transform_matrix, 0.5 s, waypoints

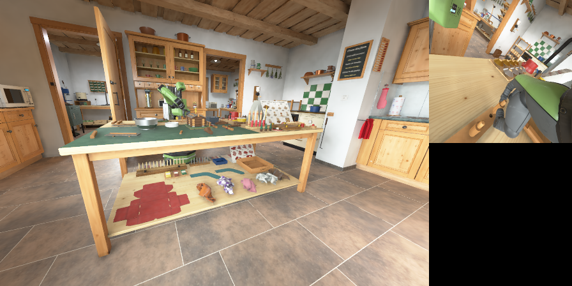R 463 -335 808, 1 13 -99, 16 98 13, 2, tips 18 34 106, 20 57 108, 6 43 64, -10 42 57. Base. Camera 1580 -1640 988, -47 84 -27, 87 50 2
matrix: -0.987 0.160 0.014 0.463 0.160 0.978 0.133 -0.335 0.008 0.133 -0.991 0.808; gripper: 0.002; thumb: 0.018 0.034 0.106; index: 0.020 0.057 0.108; middle: 0.006 0.043 0.064; ring: -0.010 0.042 0.057
base: 0.000 0.000 0.000

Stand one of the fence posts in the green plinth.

matrix: -0.995 -0.098 0.017 0.440 -0.095 0.990 0.105 -0.321 -0.028 0.103 -0.994 0.914; gripper: 0.000; thumb: 0.019 0.041 0.102; index: 0.020 0.050 0.104; middle: 0.006 0.044 0.063; ring: -0.010 0.042 0.056
